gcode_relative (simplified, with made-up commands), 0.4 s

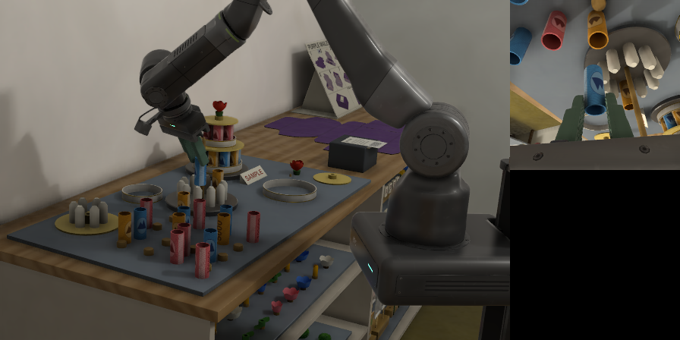R 473 -324 149, -38 -30 -88, 63 -78 -1, 24. Base. Camera 524 1281 595, -11 -95 -28, -99 9 5

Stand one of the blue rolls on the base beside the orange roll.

G91 G1 X-43.6 Y-61.3 Z3.2 A-0.4 B0.3 C33.1 S20.6
